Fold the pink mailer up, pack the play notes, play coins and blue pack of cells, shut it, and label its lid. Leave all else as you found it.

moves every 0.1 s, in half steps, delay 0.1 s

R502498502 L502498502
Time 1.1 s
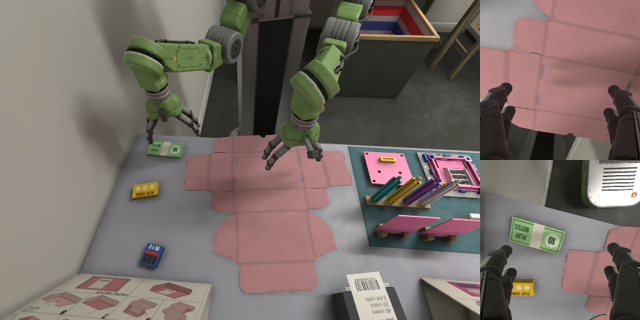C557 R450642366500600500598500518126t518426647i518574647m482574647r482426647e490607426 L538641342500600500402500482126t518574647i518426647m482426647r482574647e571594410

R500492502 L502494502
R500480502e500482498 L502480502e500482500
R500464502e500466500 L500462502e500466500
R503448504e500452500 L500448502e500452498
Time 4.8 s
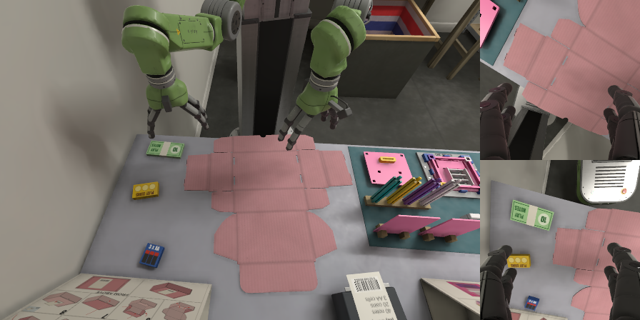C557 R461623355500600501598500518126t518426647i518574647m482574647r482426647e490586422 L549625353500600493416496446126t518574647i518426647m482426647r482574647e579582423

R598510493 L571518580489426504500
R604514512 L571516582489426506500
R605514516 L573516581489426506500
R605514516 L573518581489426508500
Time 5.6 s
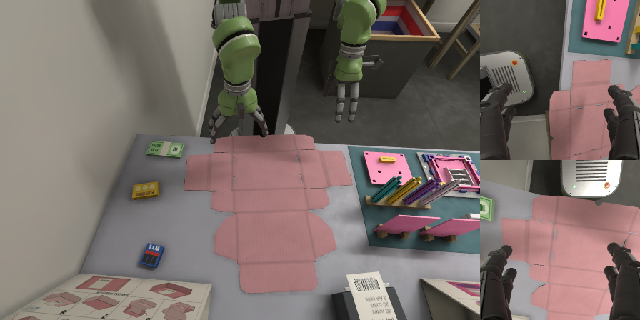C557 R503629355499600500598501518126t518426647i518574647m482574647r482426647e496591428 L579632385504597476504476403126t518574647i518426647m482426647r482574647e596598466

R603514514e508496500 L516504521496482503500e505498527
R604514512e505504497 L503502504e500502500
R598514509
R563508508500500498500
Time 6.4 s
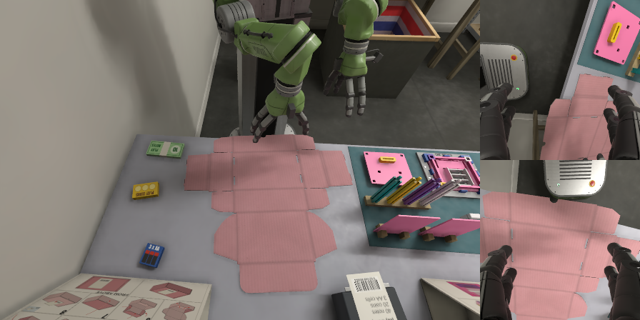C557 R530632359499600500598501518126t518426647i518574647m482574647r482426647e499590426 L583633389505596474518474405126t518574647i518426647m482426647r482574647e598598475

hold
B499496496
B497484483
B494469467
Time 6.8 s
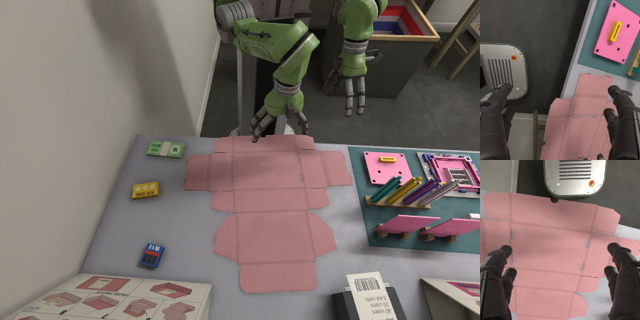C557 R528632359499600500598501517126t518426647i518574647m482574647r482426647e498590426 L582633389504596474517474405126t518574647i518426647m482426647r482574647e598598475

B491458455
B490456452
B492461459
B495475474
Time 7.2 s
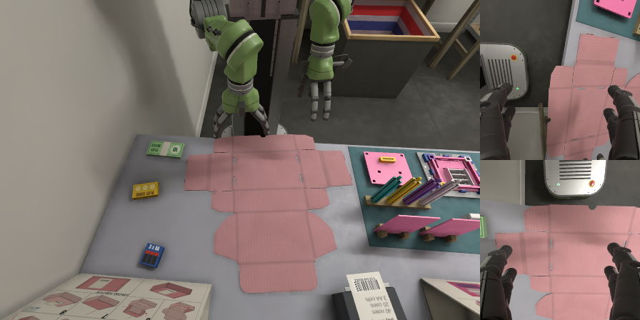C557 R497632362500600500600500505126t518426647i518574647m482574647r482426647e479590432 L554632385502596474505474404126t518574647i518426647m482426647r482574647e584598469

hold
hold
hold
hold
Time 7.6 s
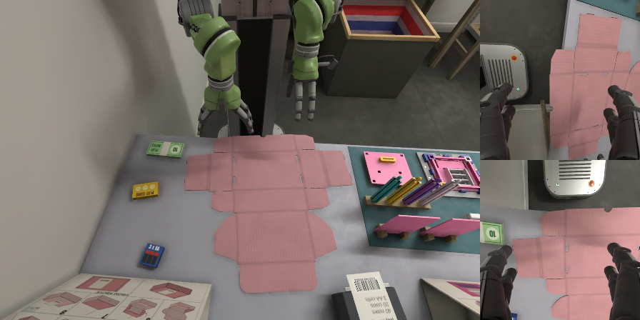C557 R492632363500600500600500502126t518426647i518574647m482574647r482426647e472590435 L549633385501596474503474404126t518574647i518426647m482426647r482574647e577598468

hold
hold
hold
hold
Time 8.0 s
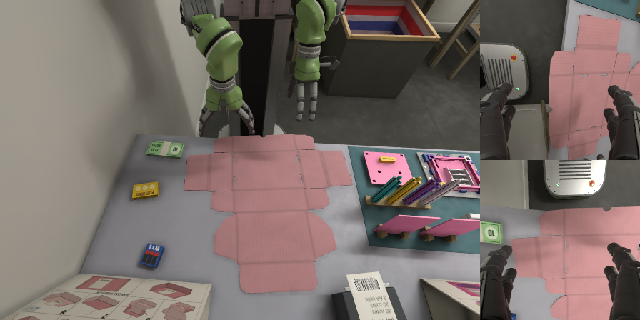C557 R491632363500600500600500502126t518426647i518574647m482574647r482426647e472590435 L548632385501596474502474404126t518574647i518426647m482426647r482574647e578598467

hold
hold
R516520468 L492538491488500500500t500498500i500502500m500502500r500498500
R526544436 L480574484475500499500t500492500i500508500m500508500r500492500
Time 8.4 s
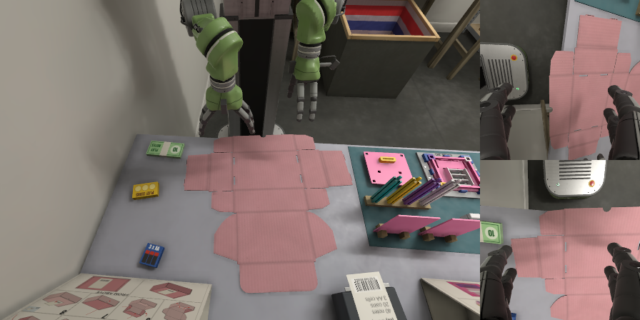C557 R492632363500600500600500502126t518426647i518574647m482574647r482426647e472590435 L549633384501596473503473404126t518574647i518426647m482426647r482574647e578598467

R535556418 L476590480469500500500t500488500i500512500m500512500r500488500
R536554417 L480584482474500501500t500489500i500511500m500511500r500489500
R536554417 L488574490482502502500t500492500i500511500m500511500r500489500
R536556424 L496564499t500494500i500511500m500511500r500489500
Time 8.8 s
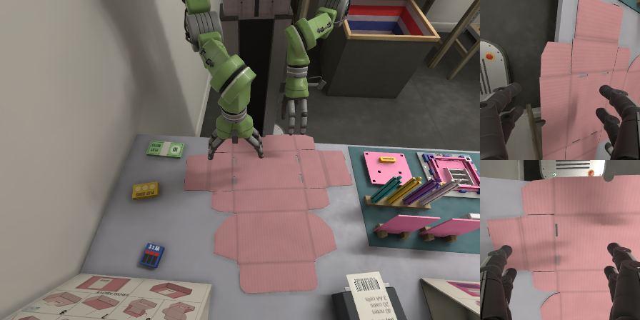C557 R499644346499600501600501502126t518426647i518574647m482574647r482426647e477593420 L545650380502590457502456410106t518561647i518439647m482439647r482561647e584603472

R531568443 L499558504t500495500i500511500m500511500r500489500
R524580467 L499552504t500495500i500511500m500511500r500489500
R513574485 L498532502t500493500i500511496m500511496r500489496
R505554497 L498512502t500492500i500511492m500511492r500489492
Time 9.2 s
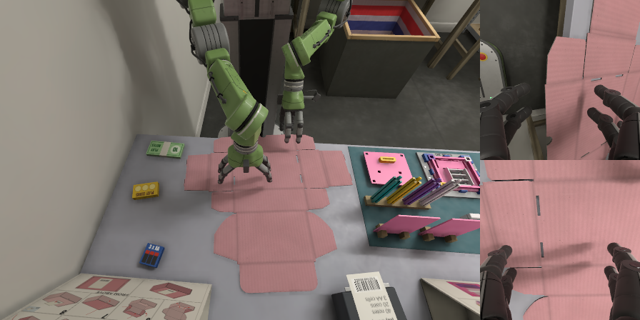C557 R505658336499600501600501503126t518426647i518574647m482574647r482426647e481596409 L544662380501589455502455411086t518554647i518452647m482452647r482548647e586604473

R500540502 Lt500491500i500512486m500512486r500488486
R498534502 Lt500491496i500512487m500512487r500488487
R498524502 Lt500491492i500509492m500509492r500491492
Lt500491489i500503497m500503497r500497497
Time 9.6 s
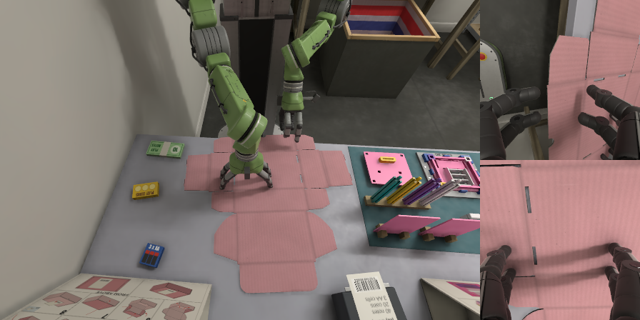C557 R505664335500600499600500502126t519425646i518574646m482574647r482425646e481598408 L544662380501589454502454411057t518542645i518469632m482469632r482531632e586604473

Lt500489487i500502499m500502499r500498499
Lt500490494i500503499m500503499r500497499
Rt500502501 Lt500492501i500513495m500513495r500487495
Rr500502501 Lt500504503i500501500m500501500r500499500
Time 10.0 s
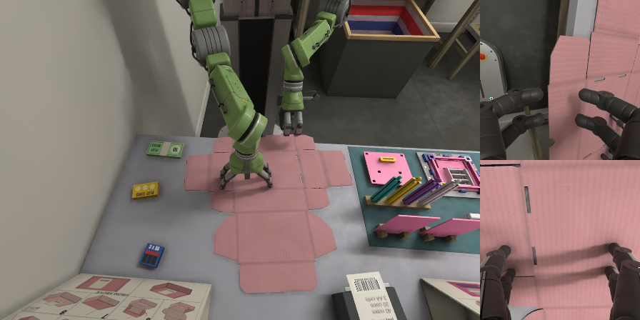C557 R506664335500600499600500503126t519425646i518574646m482574647r482425646e481598408 L544662381501589454502454411041t518529633i518473630m482473630r482527630e586604473

Lt500502497i500497501m500497501r500503501
Rt499503501 Lt500500495
L499500496
Rr500503501 L499502494t500498499
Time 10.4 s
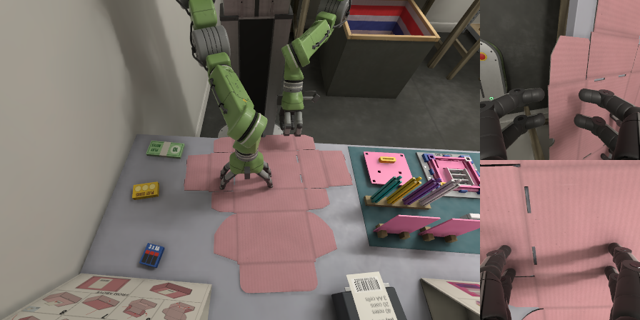C557 R506664335500600499600500503126t519425646i518574646m482574647r482425646e481598408 L544662381501589454502454411041t518529631i518473630m482473630r482527630e586604473

Lt500497499i500503499m500503499r500497499
Lt500499500i500500501m500500501r500500501
Rt499504502 Li500499500m500499500
Lr500501501
L499508496i500499500m500499500r500501500
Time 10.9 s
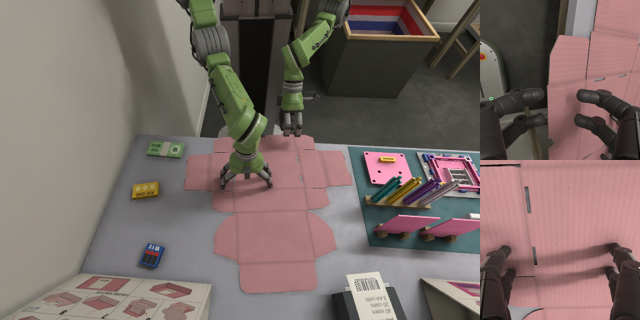C557 R505664335500600499600500502126t518425646i518574646m482574646r482425646e481598408 L544662380501589454502454411039t518527630i518473631m482473631r482527631e586604473

L499520494
L498530490
Rt499504502r500503502 L498534490
L499528486
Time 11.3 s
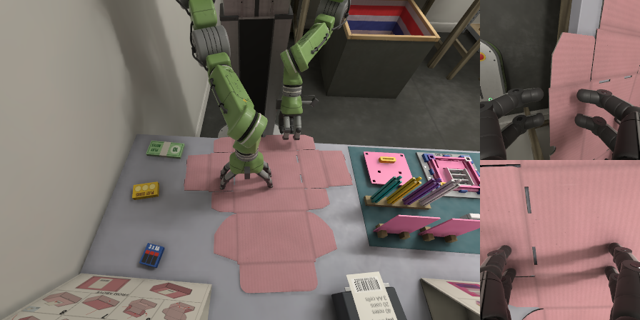C557 R505664335500600499600500502126t518425646i518574646m482574646r482425646e481598408 L544667379501589454502454411040t518528631i518472630m482472630r482528631e585605472

Rt499505502 L500516480
Ri500500501 L500504471
L500498469
Ri500499501 L499494476
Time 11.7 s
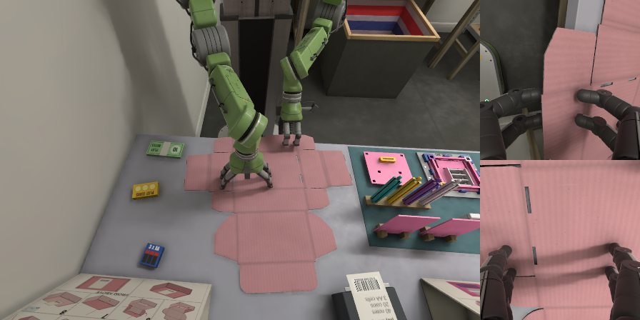C557 R505664335500600499600500502126t518426647i518574647m482574646r482426647e481598408 L544669375501589454502454411040t518528631i518472630m482472630r482528631e582607470

Rt499505501r500503501 L500488488
L501480494502500502500
Ri500499500 L501472494506500501500
L500464488512500500500i500501500m500501500
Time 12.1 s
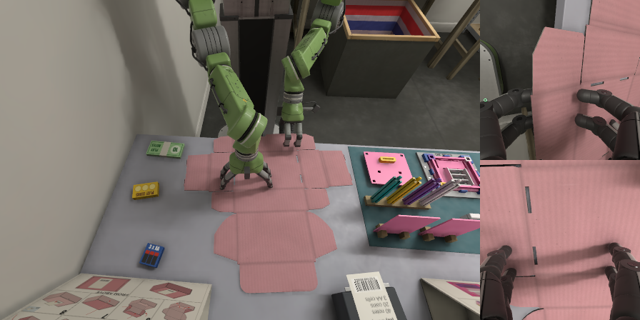C557 R505664335500600499600500502126t518426646i518575647m482574646r482426647e481598408 L544666373500589455502455411040t518528631i518471631m482471631r482528631e581607469

Rr500503500 L498458480516500499500
L498456472518500500500i500502499m500502499
Ri500498501 L499458464520500500500m500503498
Rr500503501 L499462455520500500500i500504498m500504498
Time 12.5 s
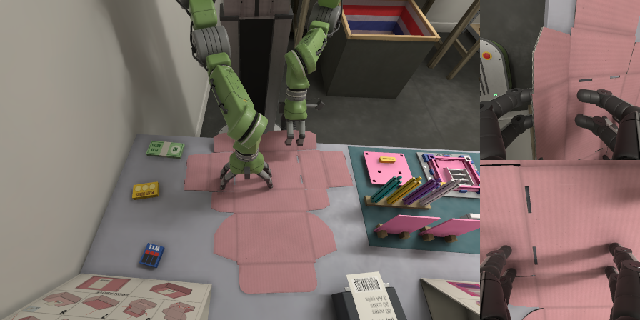C557 R505664335500600500600500502126t518426646i518575646m482574646r482426646e481597408 L544659370500594465502465406042t518528631i518470632m482470632r482528631e576607463

L500468449520500500500
L499478445520500500500i500505498m500505498
R497524507i500497501 L499486443518498500500i500505498
Rt499505502m500499501 L498494441516498499500m500505498
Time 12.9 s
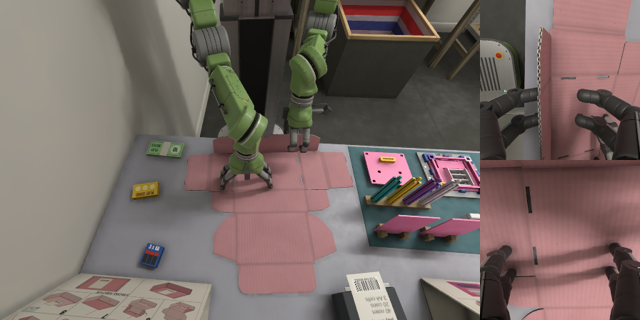C557 R506664335500600499600500501126t518426646i518575646m482575646r482426646e481597407 L544654361500598478502478402041t518528631i518470631m482470631r482528631e569607448

L498502441512500500500i500505498m500505498
L499512445510500500500m500506498
Rr500502502 L500522449510500500500
Rt499505503i500496502 L501528455510500500500i500504498m500505498
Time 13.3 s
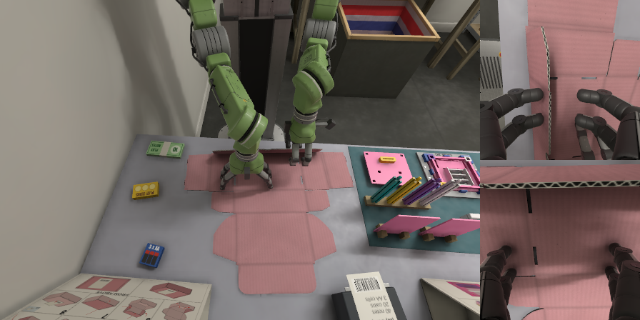C557 R505664335500600499600500501126t518426646i518575646m482575647r482426646e481598408 L544655351500599487502487401039t518528631i518472630m482472630r482528631e565606433

L501530463
L501526475504500499500
L499520486i500502501
Rt500505501 L500516490m500505502
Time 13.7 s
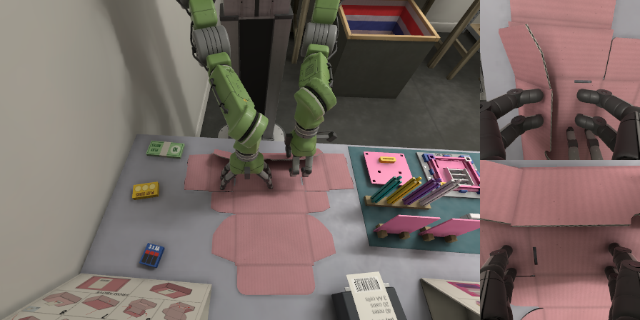C557 R506664334500600499600500501126t518426647i518575646m482575647r482426647e482597408 L545659345500600492502492400039t518528631i518473628m482472628r482528631e563605424

Rm500498500 Li500503503
Lm500505503
Li500503503m500505503
Ri500495502
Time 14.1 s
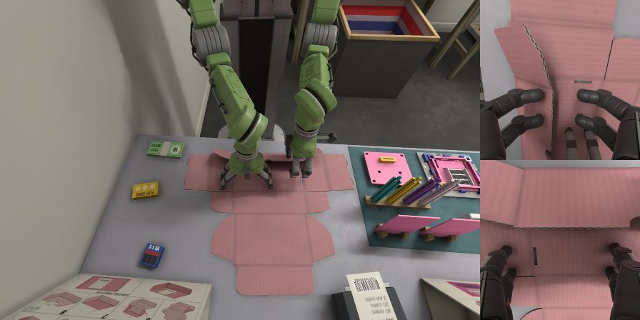C557 R506664334500600499600500501126t518426647i518575646m482574646r482426647e481598408 L545659345500600492501492400039t518528631i518473629m482472629r482528631e563605424

Rm500498501 Li500502503m500505503
Rr500503500
hold
hold
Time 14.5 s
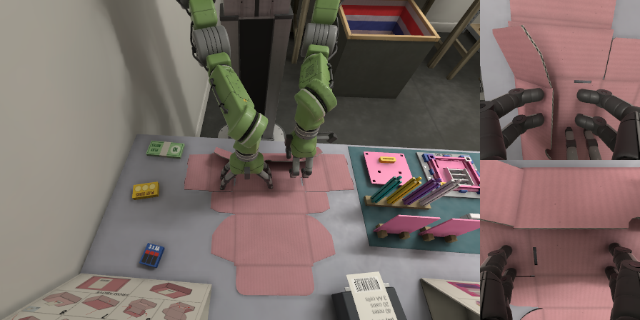C557 R506664334500600499600500501126t518426647i518575646m482575646r482426647e481598407 L545659345499600492501492400039t518528631i518473630m482472630r482528631e563605423

Rt500504502i500494502 Li500501502
L499506504496498499500
Rr500502501 L498488523492498500500
Rm500498501 L499476547489498498500i500500502
Rt499505501 L497472568489500498500i500499500m500501501
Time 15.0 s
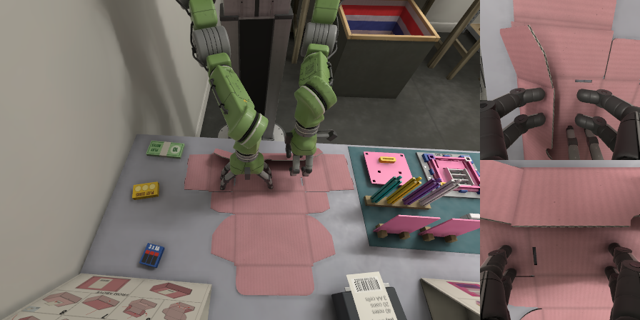C557 R506664334500600499600500501126t519426647i518574646m482574646r482426646e482597407 L545657347499599490502490401038t518528631i518474632m482475631r482528631e563605427

L501462577i500499499
L505442575i500499498m500498500
Ri500494502 L513438553505486503500t500498500i500501499m500500499r500498500
Rm500497501 L519458523508466509500m500499499
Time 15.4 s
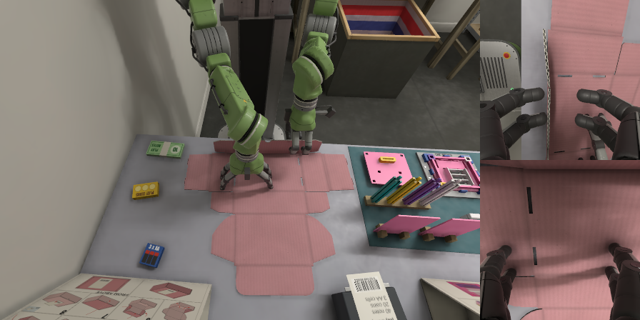C557 R506664334500600499600500501126t519426646i518575646m482575646r482426646e481598407 L545648360500599484502484401039t518528631i518473631m482476632r482528631e567605441

Rt499505502 L525478495511448514500t500499500m500499499
Ri500493502 L528490478511438516500
Ri500493503m500497502r500502502 L529492472511436516500
L529494472511436516500
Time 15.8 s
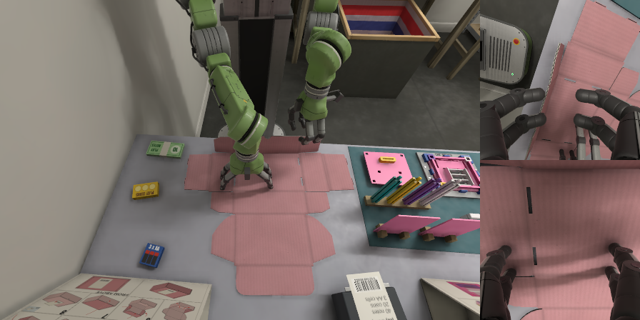C557 R506664334500600499600500501126t519425646i518575646m482574646r482426646e481598408 L550642362495599489534492406036t518526631i518474631m482475631r482526631e567604440

Rt499506503 L528496466511434514500
L525500454511434512500
Rm500497501 L520504439512434510500
L516510429514436509500
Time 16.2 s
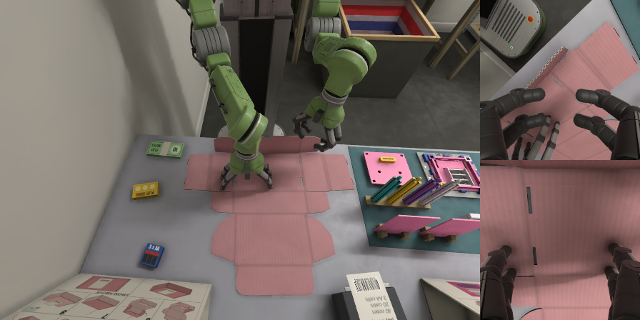C557 R506664334500600499600500501126t519426647i518574646m482574647r482426647e481598408 L555641355488599493573504432036t518526631i518474631m482474631r482526631e567604431

L513512424516436509500
L515514420516434507500
Rr500503501 L516518419514438507500
Rr500503500 L517526423511444506500
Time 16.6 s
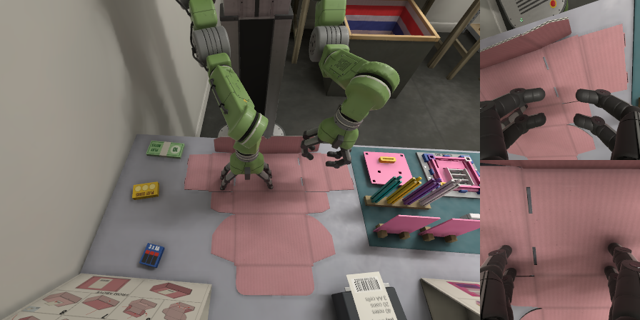C557 R506664334500600499600500501126t519426647i518574647m482574647r482426647e481598408 L559644340484599498595515473036t518526631i518474631m482474631r482526631e568602415

Rt499506502 L518542427507460505500
L516564429502480502500
Rm500497500 L512562447
Rt499506501 L505536475
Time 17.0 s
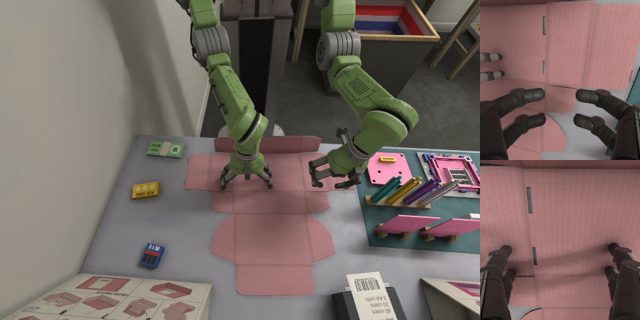C557 R506664334500600499600500501126t519426647i518574646m482574647r482426646e481598408 L562652324481598501598519502036t518526631i518474631m482474631r482526631e571598400

L499510494
Rt498507502
Ri500493503 L498500500
L499512496
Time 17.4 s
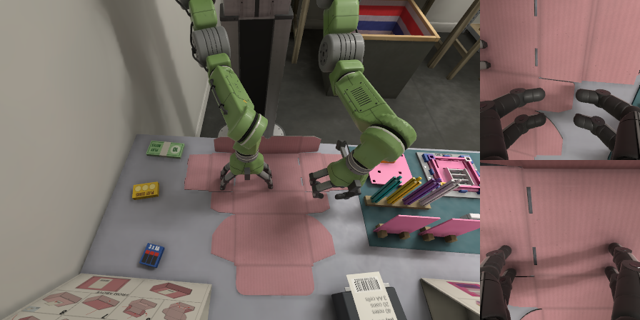C557 R506664334500600499600500501126t519426646i518574646m482574646r482426646e481598408 L563657321481598500598519503036t518526631i518474631m482474631r482526631e571597398

Rm500497502 L500530490
L499542486
Ri500492503m500497502 L499542486
L498536490
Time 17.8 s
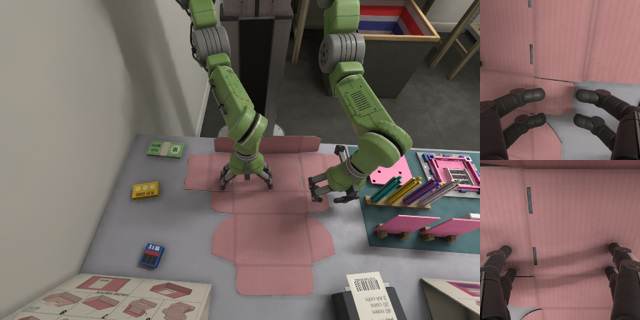C557 R506664334500600499600500501126t518426646i518574647m482574646r482426646e481597408 L563662319481598500598519502036t518526631i518474631m482474631r482526631e571597396

Rt499507503 L499526496
Rr500503502 L498518500
hold
L492504502
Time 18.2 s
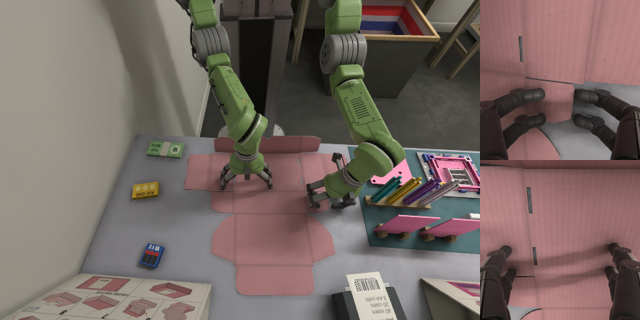C557 R506664334500600499600500501126t518426646i518574647m482574647r482426646e481598408 L563667318481598499598519502036t518526630i518474631m482474631r482526630e571596394

Ri500492502 L488504500
L484504501
L482504502
Rr500503501 L482504502t500498501
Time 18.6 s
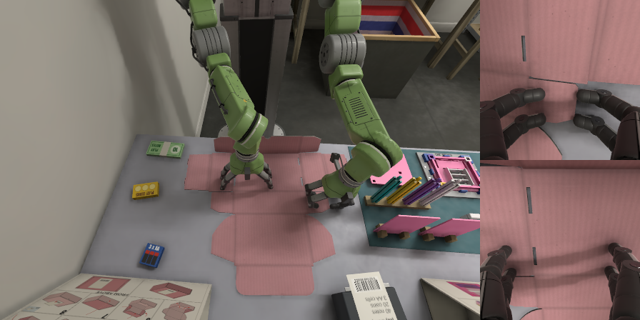C557 R506664334500600499600500501126t518426646i518574646m482574647r482426647e481598408 L562667318482598499598518502038t518528630i518474631m482474631r482526631e570596394

Rt499508503
L488502502t500495500
Ri500493503 L488500502t500494499i500505498m500505498r500495498
L488494502t500488496i500513494m500513494r500485494
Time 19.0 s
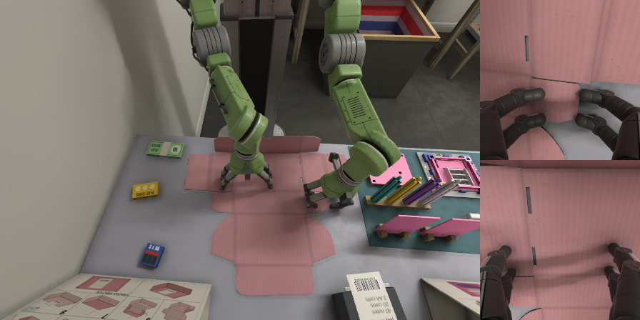C557 R506664334500600499600500501126t518425646i518574646m482573647r482425647e481598408 L561667318482598499598518502041t518530631i518474631m482474631r482529631e570596394

L488488502t500482492i500521489m500522489r500476488
Rr500504501 L486482503t500479491i500521489m500521489r500473485
L482480504t500488495i500508497m500508497r500484492
Ri500496502m500502500 L477480507t500495501i500498505m500498505r500492499
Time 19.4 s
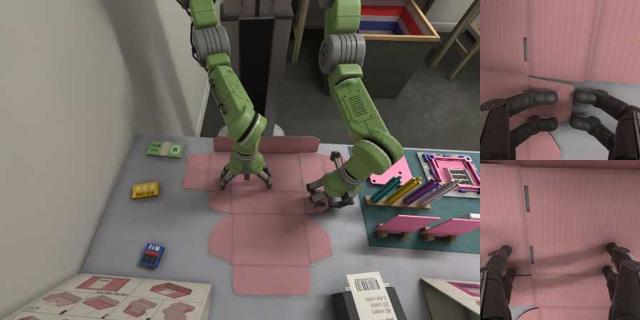C557 R505664334501600499600499501126t518425647i518571647m482571648r482425646e481598408 L561664317482598499598518502011t518520627i518493621m482494621r482517626e570596395

Ri500497502m500503499 L475480505t500504504i500481511m500482510r500514509
Rr500504502 L487486505t500507504i500480508m500480508r500517508
Ri500498501m500503498 L509500504t500508503i500482504m500482504r500516505
Rm500504498 L523512502
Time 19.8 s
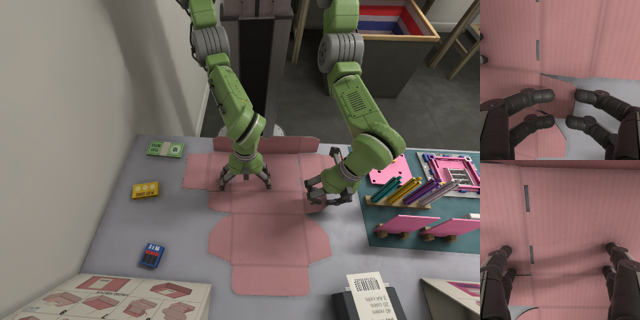C557 R505664334501600499600499501126t518426647i518571648m482571648r482426646e481598408 L559660318481598499598519501028t518526631i518482629m482482629r482519629e569596395

Ri500498500 L518524500t500502500
Rt500506502i500498500 L508532500t500499499r500502500
Ri500499500m500502499 L502536502t500498499
Rm500502499r500503501 L502528500
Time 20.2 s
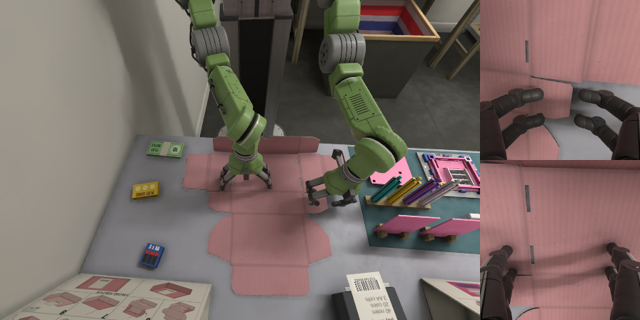C557 R505664334500600499600500501126t518427647i518572647m482574646r482427647e481597408 L562664318481598500598519502041t518529631i518472630m482472630r482527631e570596395

Rt499506502
Rt499505502i500500501 L500504500
Rm500499501r500502501
hold
Ri500501500 L496504501
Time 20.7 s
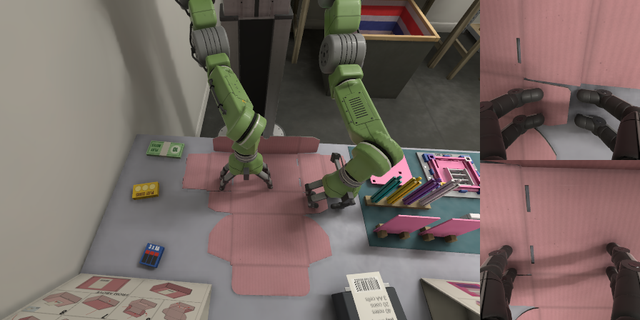C557 R505664334500600499600500502126t518426647i518572648m482576646r482426647e481597407 L562667318481598499598519502040t518527630i518472630m482472630r482527630e571596394

Rt500505501 L487504498r500501501
Ri500502499m500499500 L481504498
Rt500504501 L479504496
Ri500503499 L484498499
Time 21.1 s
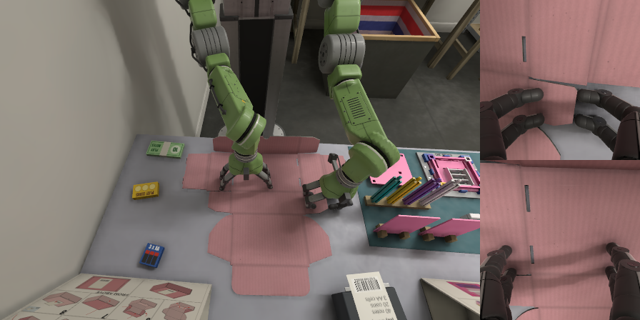C557 R505664334501600499600499502126t518426646i518572647m482575646r482426647e481597407 L560667317481598499598519502040t518528630i518472630m482472630r482528630e570596394

Ri500503499m500498501 L488488500
Rr500503501 L490478500
Rt499505502i500504499 L488470500t500497499i500507498m500507498r500492497
Ri500504498 L482464502t500491497i500515494m500515494r500483493
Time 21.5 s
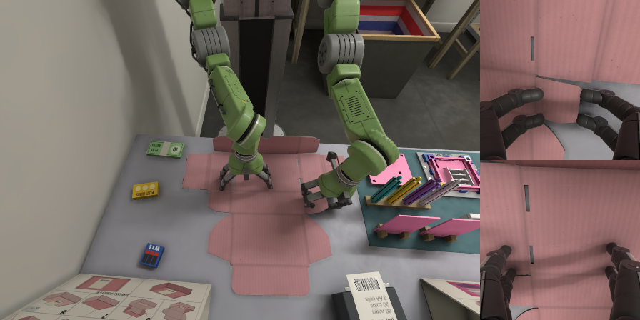C557 R505664334501600499600499502126t519425646i518572647m482574646r482426647e481598408 L559664317481598499598519502043t518531631i518472630m482472630r482530631e569596394

L476460501t500486494i500521490m500521490r500477488
Ri500504498 L465460501t500490497i500512495m500512495r500484494
L462464502t500505502i500487505m500487505r500511505
Ri500504499 L458468502i500482508m500482508r500520509
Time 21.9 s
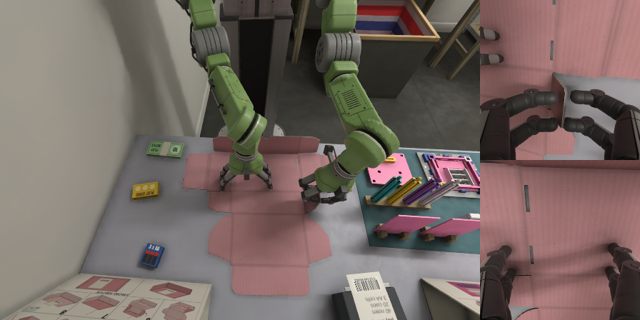C557 R505664334500600499600500502126t518426646i518574646m482575646r482426646e481598408 L553656317481598499598519502013t518519627i518490623m482490623r482512624e567596395

L454480503r500521507
L453490501r500513503
Rm500497501 L453498501r500501499
Rr500504501 L455504501r500495498
